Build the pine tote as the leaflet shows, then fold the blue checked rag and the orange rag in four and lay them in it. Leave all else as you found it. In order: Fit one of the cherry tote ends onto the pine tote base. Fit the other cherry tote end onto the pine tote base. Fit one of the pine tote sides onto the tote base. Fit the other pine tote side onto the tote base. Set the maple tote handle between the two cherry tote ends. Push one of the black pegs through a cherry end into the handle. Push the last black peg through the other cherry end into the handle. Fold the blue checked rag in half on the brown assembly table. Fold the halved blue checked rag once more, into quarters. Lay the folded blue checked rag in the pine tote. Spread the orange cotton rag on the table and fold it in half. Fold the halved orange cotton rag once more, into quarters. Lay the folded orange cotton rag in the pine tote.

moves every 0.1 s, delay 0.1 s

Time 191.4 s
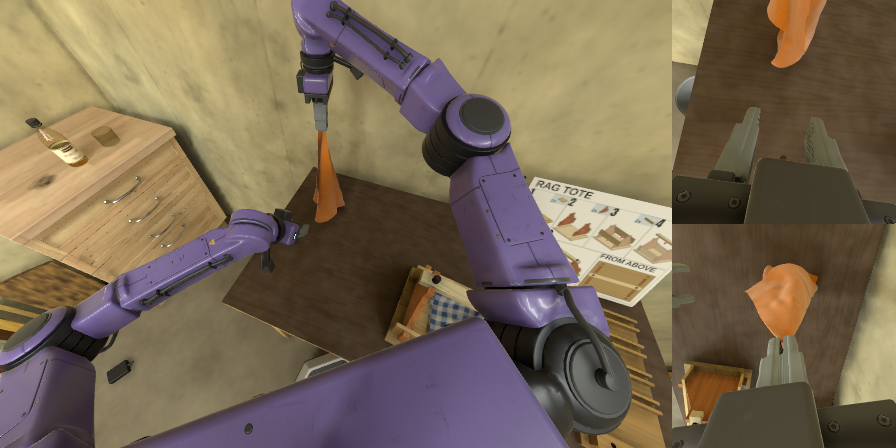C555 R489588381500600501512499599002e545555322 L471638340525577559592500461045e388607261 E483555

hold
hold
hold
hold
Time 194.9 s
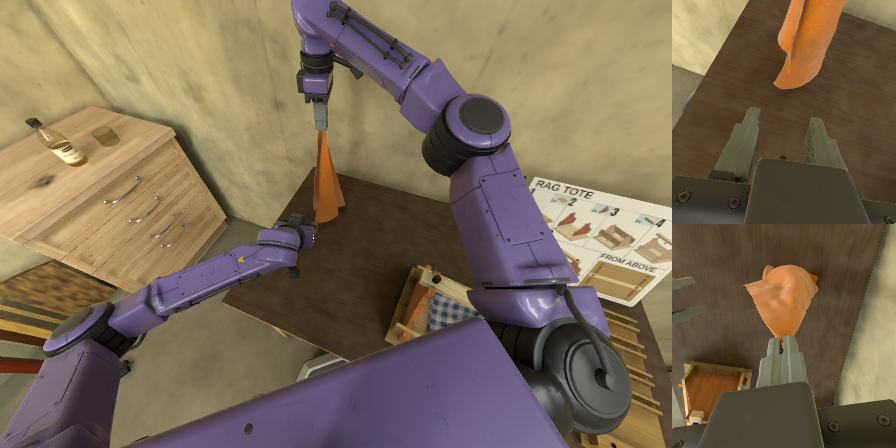C555 R489588381500600501512499599002e544555322 L477638342511565575599502485045e397614265 E483555

L513505519511485498500
L510510524508489498500
L505510525505493499500
L502510521
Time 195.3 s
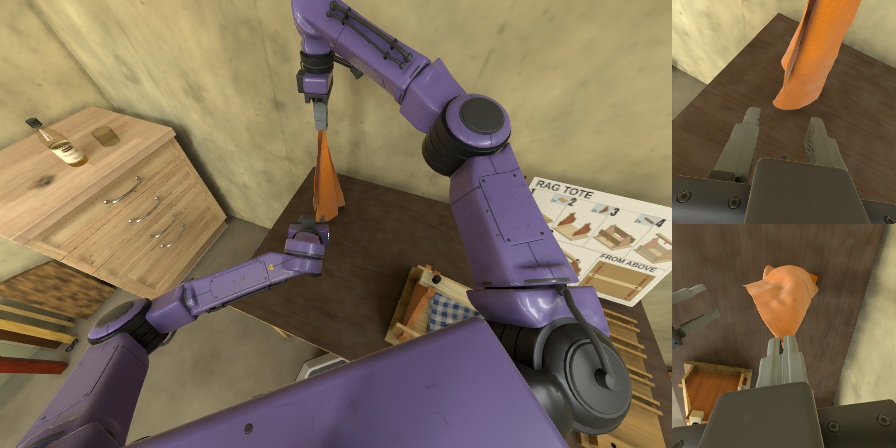C555 R489588381500600501512499599002e544555322 L482640348497555584600500503045e408619269 E483555

L500506514
L499503507501500500500
hold
hold
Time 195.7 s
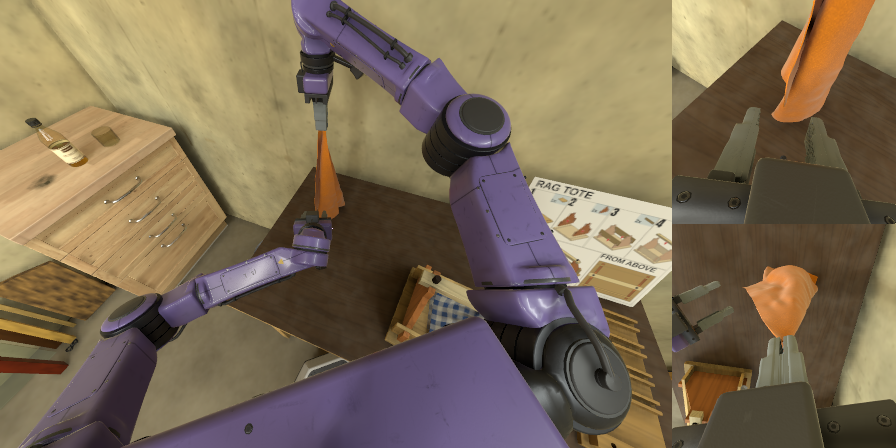C555 R489588381500600501512499599002e545555322 L482642353496553585600500505045e409618270 E483555

L500500500
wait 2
L500503505e503502500
L500505510
L500508515
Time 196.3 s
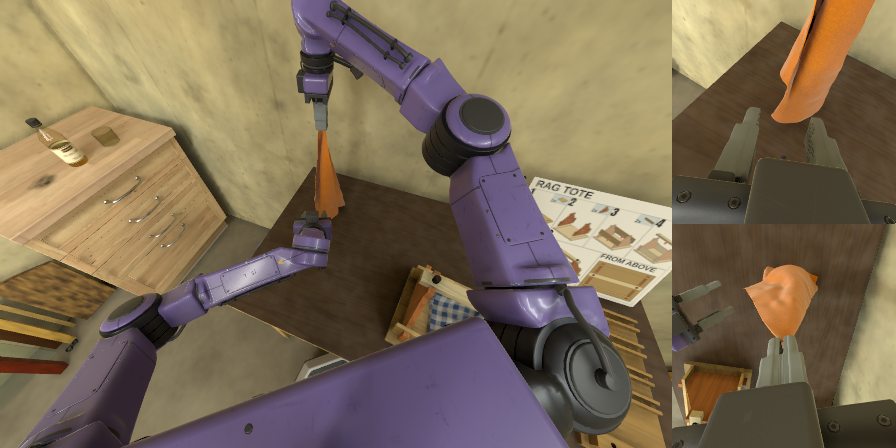C555 R489588381500600501512499599002e544555322 L482642354496553585600500505045e410618270 E483555

L500509518
L499510520
L499509520
L499507518
